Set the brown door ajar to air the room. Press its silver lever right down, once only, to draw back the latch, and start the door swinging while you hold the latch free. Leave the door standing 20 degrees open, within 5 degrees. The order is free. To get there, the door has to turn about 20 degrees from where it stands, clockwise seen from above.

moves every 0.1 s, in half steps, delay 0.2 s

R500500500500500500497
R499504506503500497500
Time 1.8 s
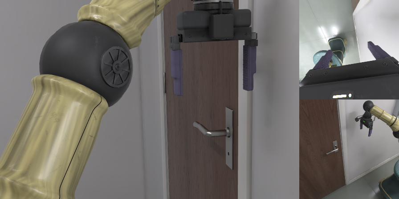C510 R527526399500600500598500519110e484509349

R496508518506498493492
R492516537511494486500
R489526559517492477494
R487530569520490474500
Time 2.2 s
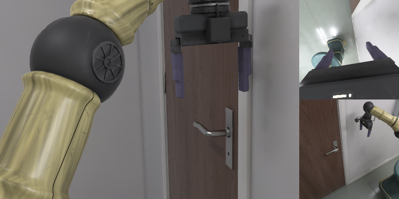C510 R526528402504600503598496520101e482508348

R486532573522490472493
R488534577522490472500
R488532577522490472494
R489534579522490472500
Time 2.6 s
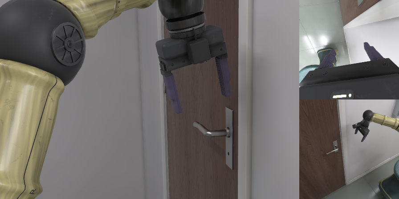C510 R524535417522596518593474524088e473503344

R491534580522490472494
R493534580522490472500
R495534581522490472493
R497532581522490472500
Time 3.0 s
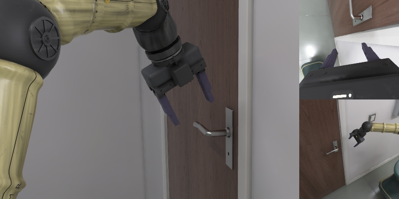C510 R522542432537587533585454525076e466501344

R497532579522490472494
R502532578522490472500
R506530577520490472493
R510530578520490472500
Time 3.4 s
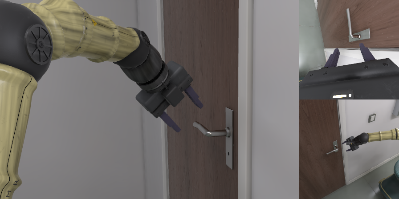C510 R521550452552569551569431521063e463503349

R514530577522490472494
R516526567520490476500
R516520557517492477500
R518516549516492481500
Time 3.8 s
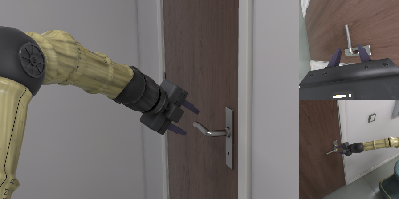C510 R524557468560548564553416514050e457509361

R518516551511494486500
R528520551
R530520541
R523514527
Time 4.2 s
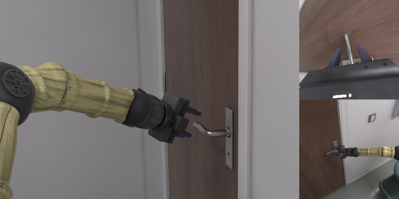C510 R528561480562535570542409508050e448521375

R509506514
R503502505
hold
hold
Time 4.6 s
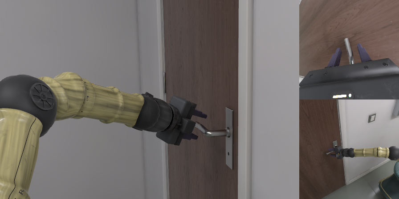C510 R532563485562535570542409508050e454526380

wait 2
R513506515500500500486
R525512526500502500460
R522512521500502500460
R508506510500500500471
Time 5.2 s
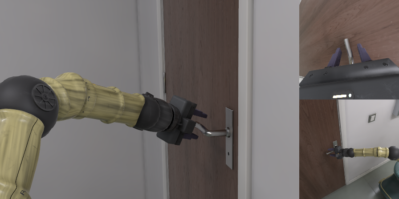C510 R532563485562535570541409508050e456527381

R502508502496500499500e521500498
R503516503490502498500e526500495
R506530499480502496500e531508500
R507544497470502496500e532516505
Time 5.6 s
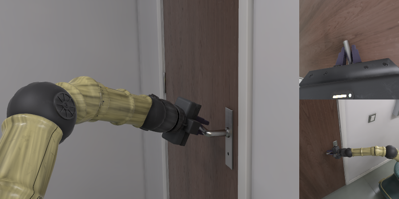C510 R536565489562536569541409511017e462529381

R508556491464504494500e528522510
R509558488464504494500
R510560482464504494500
R511560478464504494500
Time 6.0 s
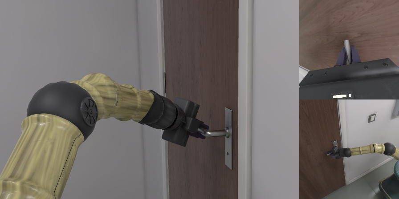C510 R536569488564547561536412529016e470530380

R512560472464504494500
R513558468468504495500
R513552468474506496500
R515546470482506498500
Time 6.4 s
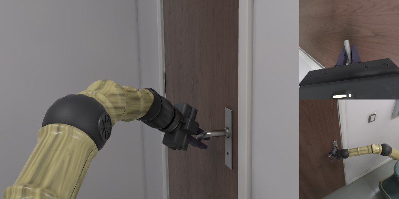C510 R536575485567557548532420551016e473535384

R518538475492504500500
hold
hold
hold
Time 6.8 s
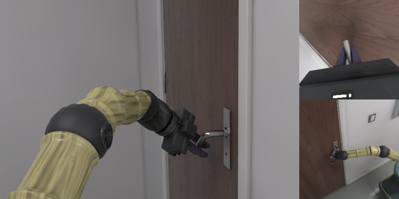C510 R536580482569563535528431567017e473539386

R508528481503508503500
R496530479
R476528478505512503500
R456530476503516503500
R442530475503516503500
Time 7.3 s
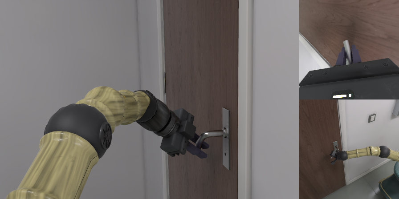C510 R535580482570563535529431567018e472538386

R433528479505518503500
R429522487515520505500
R429512499525518505500
R427502509536518504500
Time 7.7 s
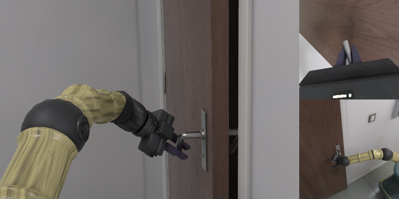C510 R523580481572563530534431564018e463537387

R423498514540518503500
R422494518539516500500
R422492520539516500500
R428490519539516498500
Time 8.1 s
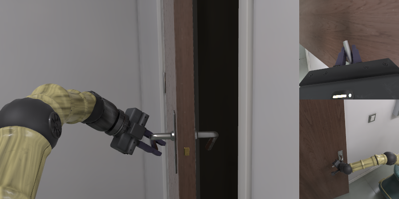C510 R504577484575558532542420543019e451536387

R434490521540514496500
R447488517540512496500
R460488516538510496500
R475492511532508495500
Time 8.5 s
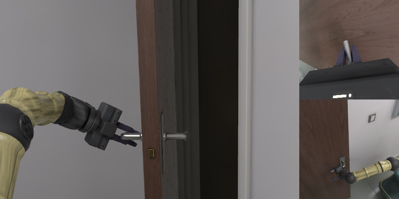C510 R489571488579547539544412517018e440538388

R486496507526506495500
R495502505
R500508502
R502508502
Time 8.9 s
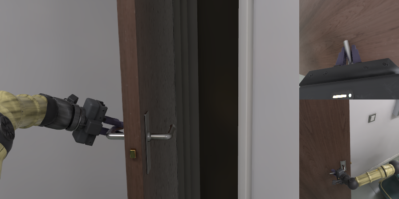C510 R482565491582536544542409496017e433539387

hold
hold
R502506502506504499528
R502502500506504499533
R497496497505502497500
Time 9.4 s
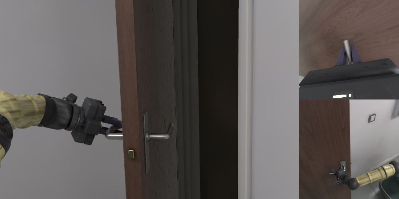C510 R482565491582536544543410496019e433539387

R488490491502500498510
R470486485
R452480475
R438472466e472468469
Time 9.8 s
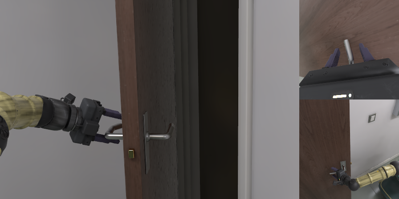C510 R481565490582535544542410493060e432538386

R430470463e470468467
R438474464
R451478471
R475488484
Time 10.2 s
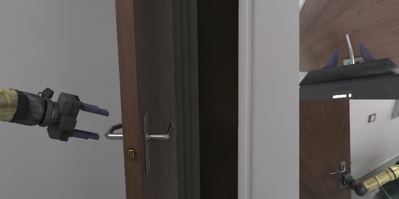C510 R468560484582535545542410493060e426532380

R493496496
hold
hold
hold
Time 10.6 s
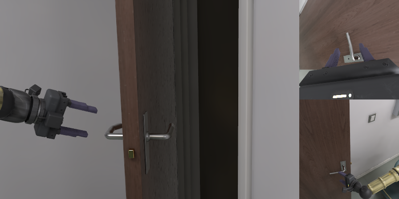C510 R462557480583535544542409493060e422529377

hold
hold
hold
hold
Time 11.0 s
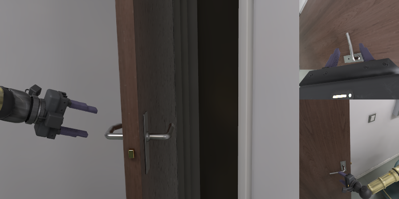C510 R462557480583535544542410493060e422529377

hold
hold
hold
hold
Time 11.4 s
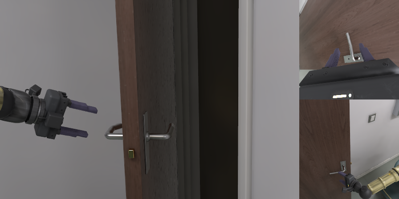C510 R462557480583535544542410493060e422529377

done
